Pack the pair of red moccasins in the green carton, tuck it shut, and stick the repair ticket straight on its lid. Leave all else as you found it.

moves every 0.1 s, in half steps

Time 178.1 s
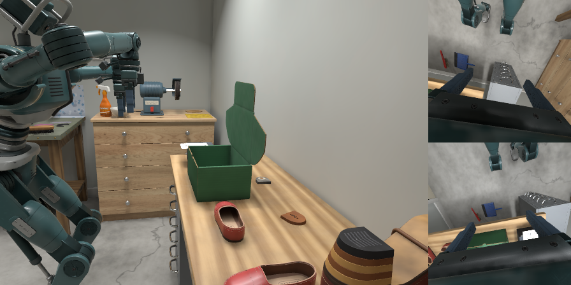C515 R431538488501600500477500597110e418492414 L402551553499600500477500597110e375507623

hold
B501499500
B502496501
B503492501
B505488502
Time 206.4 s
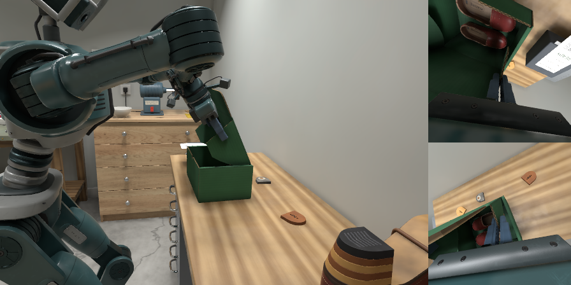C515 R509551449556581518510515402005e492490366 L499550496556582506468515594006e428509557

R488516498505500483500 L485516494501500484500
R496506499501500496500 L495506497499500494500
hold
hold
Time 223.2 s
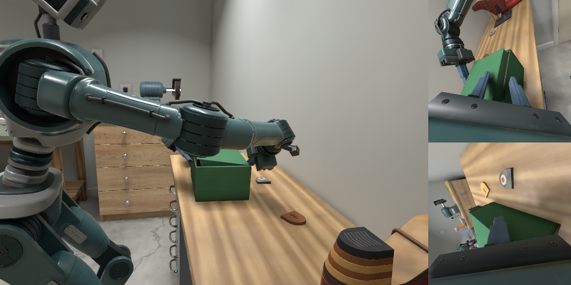C515 R532576469478564573518577438000e495527373 L489569461559545433431571486047e410546558

L498530498
L500526500e500504498
L500522500
hold
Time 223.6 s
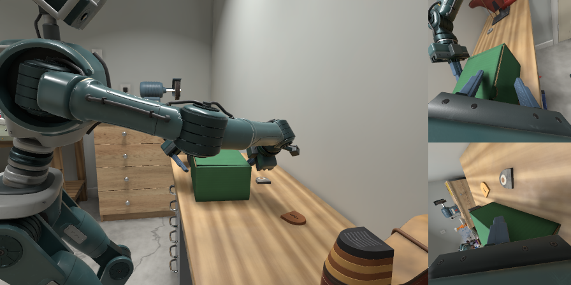C515 R532576469478564573518577438000e495527373 L489574461559545433431571486068e409547558

L500506500
hold
hold
R516478483 L491474505500500502480
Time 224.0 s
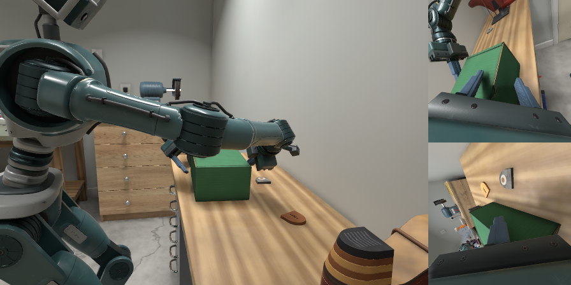C515 R532576468478564573518577438000e495527373 L488574461559546434431571486068e409548558

R531456467 L481448509500500502460
R536448458 L477436508
R531454463 L481440507
R521472477 L489464506
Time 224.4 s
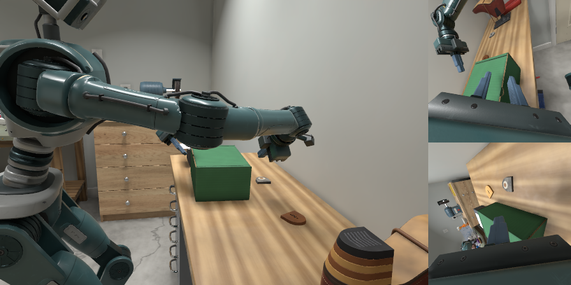C515 R540565460478564573518577438000e496523370 L484561463559546434430570486033e407542561

hold
hold
hold
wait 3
L500498498500502498500
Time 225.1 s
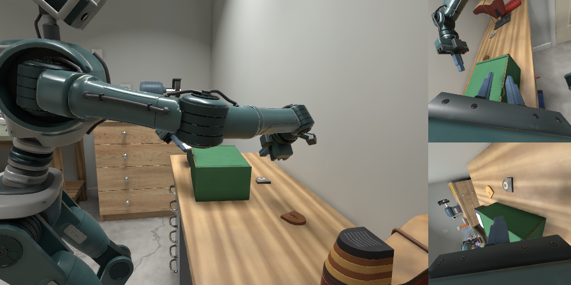C515 R540565460478564573518577438000e496522370 L484561463559546433430570486029e407541562

L500496498
L500496500497502496500e493510497
L500494500e487524494
L500494500497502494500e484528490
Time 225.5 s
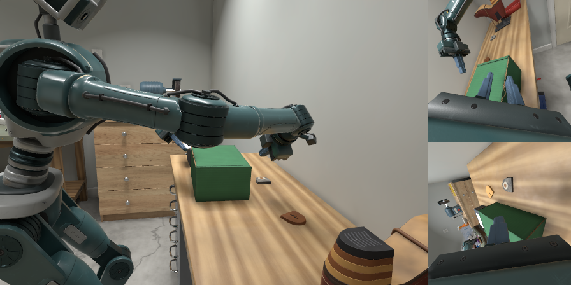C515 R540565460478564573518577438000e496522370 L484560463559543432432572486029e406544561

L500492502497502492500e482530491
L501490506495500493500e476534490
L501490508495500493500e472538486
L502492514495500491500e467542483
